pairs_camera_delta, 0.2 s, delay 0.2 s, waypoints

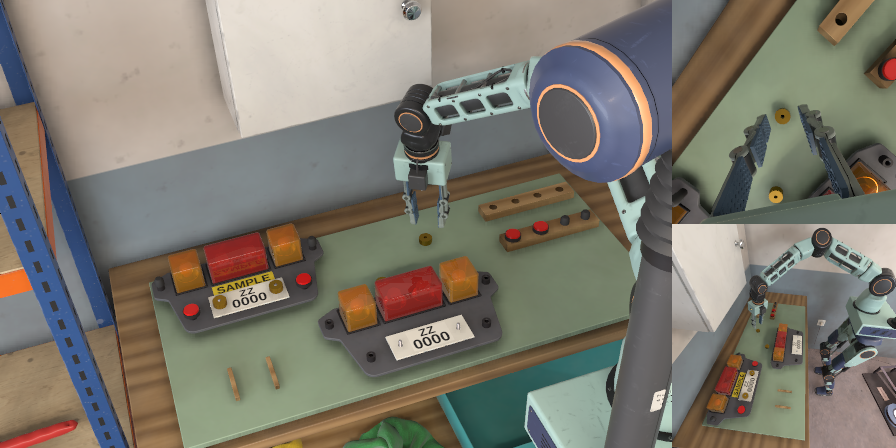R 180 -19 1713, 14 64 76, 95 13 -28, 42. Base. Camera 1187, -8 -76 -64

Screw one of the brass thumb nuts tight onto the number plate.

position x=+0 y=+0 z=+0 rotation rx=+0.1 ry=+0.3 rz=+0.3 | base forward=+0 left=+0 turn_left=+0.0
